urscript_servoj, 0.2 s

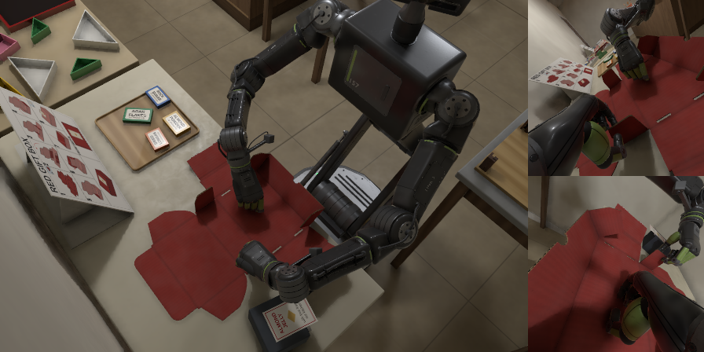R joints 39 26 -47 95 64 -71 -30, 461 -40 -5, 2 2 -100, 26 97 2, 9, tips 17 30 103, 18 65 104, 6 44 70, -10 41 62, -21 39 56. L joints 61 19 -39 46 88 -85 -77, 590 122 55, 1 -18 -98, -1 98 -18, 6, tips 17 -28 107, 19 -54 108, 7 -44 74, -10 -41 66, -21 -39 60. Torso joints 414. Base. Camera 881 418 1171, -37 -37 -85, -76 65 5
servoj([0.6805, 0.4492, -0.8156, 1.6636, 1.1094, -1.2346, -0.5288]) # right
rq_move(231) # right
set_thumb([0.017, 0.030, 0.103]) # right
set_index([0.018, 0.065, 0.104]) # right
set_middle([0.006, 0.044, 0.070]) # right
set_ring([-0.010, 0.041, 0.062]) # right
set_little([-0.021, 0.039, 0.056]) # right
servoj([1.0678, 0.3234, -0.6855, 0.8042, 1.5445, -1.4772, -1.3479]) # left
rq_move(240) # left
set_thumb([0.017, -0.028, 0.107]) # left
set_index([0.019, -0.054, 0.108]) # left
set_middle([0.007, -0.044, 0.074]) # left
set_ring([-0.010, -0.041, 0.066]) # left
set_little([-0.021, -0.039, 0.060]) # left
set_torso([0.414])
set_base([0.000, 0.000, 0.0000])

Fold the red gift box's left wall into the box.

servoj([0.6646, 0.4483, -0.8287, 1.6363, 1.0997, -1.2254, -0.5485]) # right
rq_move(222) # right
set_thumb([0.017, 0.028, 0.106]) # right
set_index([0.017, 0.066, 0.107]) # right
servoj([1.0676, 0.3226, -0.6856, 0.8025, 1.5443, -1.4772, -1.3485]) # left
rq_move(255) # left
set_thumb([0.017, -0.033, 0.107]) # left
set_index([0.019, -0.051, 0.108]) # left
set_middle([0.007, -0.044, 0.075]) # left
set_ring([-0.010, -0.040, 0.066]) # left
set_little([-0.021, -0.040, 0.060]) # left
set_base([0.000, 0.000, -0.0001])
